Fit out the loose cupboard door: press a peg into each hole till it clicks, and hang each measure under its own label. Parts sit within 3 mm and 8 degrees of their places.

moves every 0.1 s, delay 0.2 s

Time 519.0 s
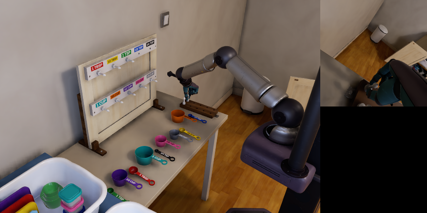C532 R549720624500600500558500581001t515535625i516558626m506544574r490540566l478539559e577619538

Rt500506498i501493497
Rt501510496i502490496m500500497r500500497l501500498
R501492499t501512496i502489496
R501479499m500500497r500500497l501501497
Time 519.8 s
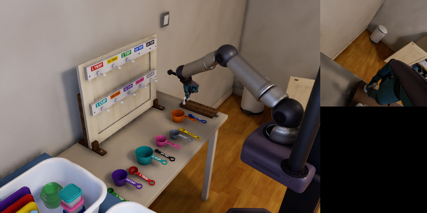C532 R549715624500600500559500581000t515537624i517554626m506544570r490540562l479540556e578616537

R493450481512501516500t502510497m500500497r500501497l500500498
R490451473514502518500
R487451468515502519500m500500497r500501498l500501498
R484452463515502520500t501509497i501491497m500501497r500501498
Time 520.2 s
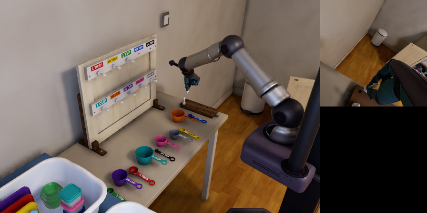C532 R547700622490599508559499581000t515537624i517554626m506544567r490540559l479540554e580603531

R481451459515501520500t501506498i501494498m500501499e499460442
R479451455515501520500t501505499i501495499m500500501r500501500
R478451453514501520500m500499503r500501502l501500501
R477452452514501519500m500499503l501500502
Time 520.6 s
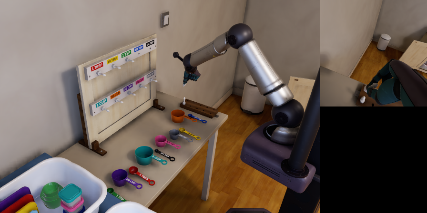C532 R542685612470592525561498579000t515537624i516554626m506545563r490541557l478541552e582588515

R476453452514501519500r500500502
R474454452514501519500e498485437
R473455452515500520500e499489438
R472456452515500520500e501492442
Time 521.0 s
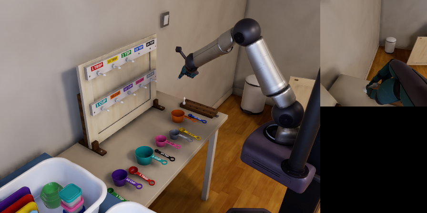C532 R533669598453579539562498579000t515537625i517555626m506544567r490542559l479541554e581578495

R472457453515500520500t501506498i500494498m500500501
R471458455515500521500t502507498i501493497
R470461458515500521500t501508497i501492497m500500499r499500499
R470463461515499521500t501509497i501491497m500501498r499500498l500500499
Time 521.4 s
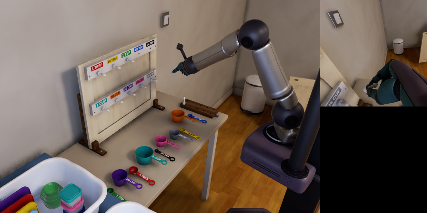C532 R525657585440563549562498578000t515537625i517555626m506544567r490542560l479541554e582575477

R470466466515499521500t501510497i502490497m500500497r500501498l500501498
R471470471515499521500t501509498i501491497m500501497r500501498
R470475478515499521500t501505499i501494498m500500499l500500499
R469480485515499521500i501495498m500500501r500500501l500499501
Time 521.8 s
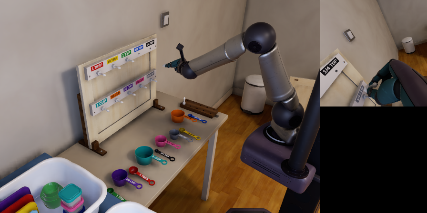C532 R514642571428537558562499578000t515537624i516554626m506544565r490542558l478541553e583575466

R469485494514499519500m500499502r500499502e467525489
R470491504511499515500m500500502l501499502e466526495
R476495508507499510500m500500502e472522499
hold
